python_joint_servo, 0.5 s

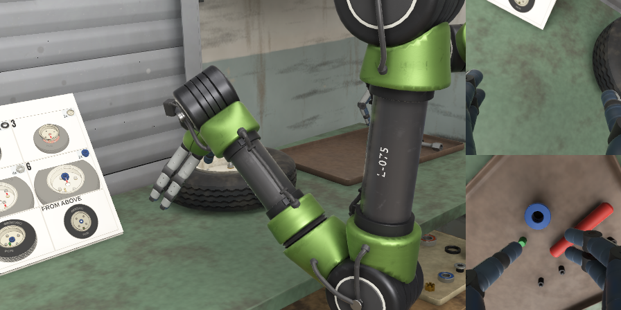R joints 37 59 35 41 -91 92, 680 -583 71, 3 0 -100, -62 -78 -2, 47, tips 0 -33 145, 12 32 146, -12 32 146. L joints 13 -2 140 47 -93 106, 509 219 152, 59 0 -81, 28 -94 20, 126, tips 0 76 145, 12 -74 147, -12 -74 146. Torso joints 587. Base. Camera -344 849 505, 72 -63 -29, -66 -75 -4
right.servo_j([0.652, 1.034, 0.603, 0.720, -1.585, 1.612])
right.gripper.move(0.047)
right.move_thumb(0.000, -0.033, 0.145)
right.move_index(0.012, 0.032, 0.146)
right.move_middle(-0.012, 0.032, 0.146)
left.servo_j([0.232, -0.036, 2.437, 0.821, -1.615, 1.851])
left.gripper.move(0.126)
left.move_thumb(0.000, 0.076, 0.145)
left.move_index(0.012, -0.074, 0.147)
left.move_middle(-0.012, -0.074, 0.146)
torso.move(0.587)
base.move(0.000, 0.000, 0.000)

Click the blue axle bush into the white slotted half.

right.servo_j([0.610, 0.966, 0.720, 0.534, -1.222, 2.239])
right.gripper.move(0.048)
right.move_index(0.012, 0.032, 0.147)
left.servo_j([0.231, -0.036, 2.437, 0.820, -1.615, 1.851])
left.move_middle(-0.012, -0.074, 0.147)
